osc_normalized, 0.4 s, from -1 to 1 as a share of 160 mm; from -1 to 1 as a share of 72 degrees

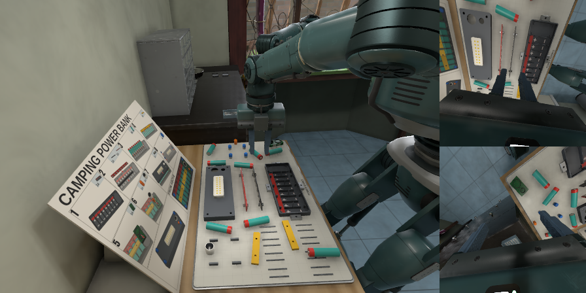R 353 -313 158, -1 0 -100, 35 94 0, 110. L 428 -1 156, -1 0 -100, -99 11 1, 26. Base. Camera 530 539 499, 0 -86 -52, -100 3 -5

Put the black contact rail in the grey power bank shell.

[-0.001, -0.003, -0.105, 0.000, 0.000, 0.000, -1.00, 0.009, -0.032, -0.507, 0.000, -0.004, 0.051, 0.72, 0.000, 0.000, 0.000]
